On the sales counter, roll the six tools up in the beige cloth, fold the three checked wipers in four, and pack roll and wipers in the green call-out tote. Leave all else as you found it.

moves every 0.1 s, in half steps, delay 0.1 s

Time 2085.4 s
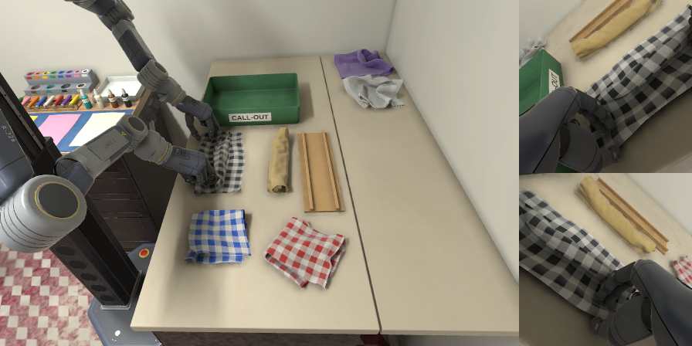C544 R447657407503600506599496511021t515530624i524565625m507565625r490540566l478539560e413589324 L445658456502600494400503508021t515472624i524437626m506436625r490460566l478461559e377581525

Rm500496500 Lt500496500i500506500m500504501
Rt500504500i500496500m500496500 Lt500495500i500505500m500504501
Rt500504500i500496500m500496500 Lt500495500i500506500m500505500
R498502498t500505500i500496500m500496501 Lt500494500i500506500m500505500
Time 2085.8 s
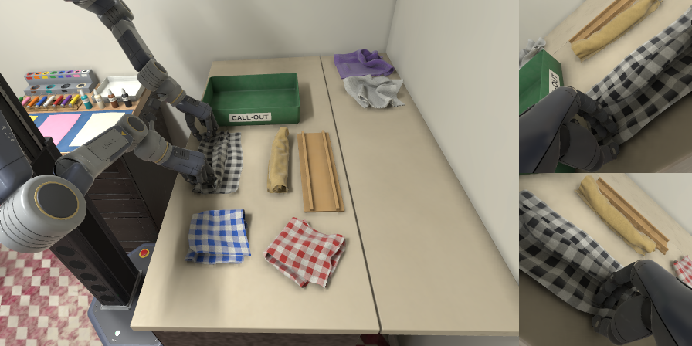C544 R447657407503600506599497511012t515533625i524560625m506560625r490540566l478539560e413589324 L445657456503600494400503508010t515467625i524444626m506441625r490460566l478461559e377581525

R498502498498500500500t500505500i500496500m500496501 Lt500494500i500506500m500505500
Rt500505499i500496500m500496500 Lt500493499i500507499m500505500
R498504500t500505500i500495500m500495500 Lt499493499i500507498m500505500
Rt500505500i500495500m500495500 Lt499492499m500501500
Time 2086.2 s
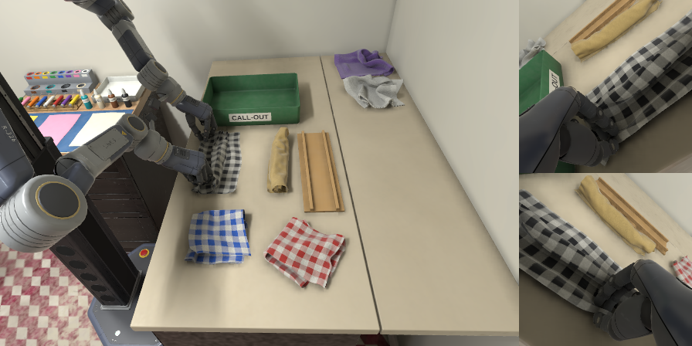C544 R447657407503600506599496511004t515537624i524556625m507555625r490540566l478539560e413589324 L445657456503600494400503508002t516464625i525449626m506445626r490460566l478461559e377581525

Ri500495500 Lt500491497i498505498m500503498r500500499
Rt500507499i500494499m500495500 L496504502t501484495i497507498m499506497r500500497l501500498
Rt500508499i500494499m499500500 L498504502t502479492i496509496m499509496
Rt501507498i499498499m499498499 Lr500500497l501499497
